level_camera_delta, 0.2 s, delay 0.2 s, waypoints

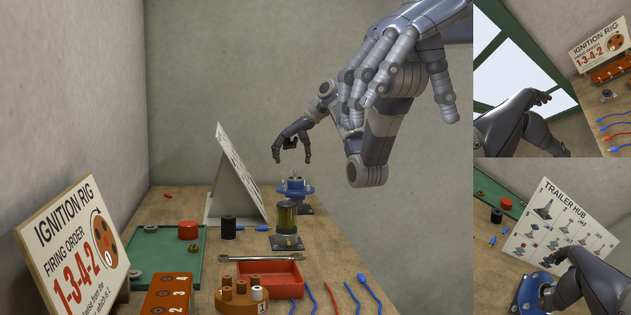R 173 285 1590, 0 100 1, -99 0 15, 76, tips 15 1 124, 24 91 126, 7 92 126, -10 40 65, -22 40 58. L 169 50 538, 0 100 0, 98 0 21, 96, tips 15 12 123, 21 -106 124, 4 -106 125, -13 -107 122, -28 -104 102. Base. Camera 461, 0 17 98, 100 0 0

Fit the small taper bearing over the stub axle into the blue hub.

R465486410499504501499t500500500i500501500m500501500r500500501l501500501 L500500499500500500500 B500500500
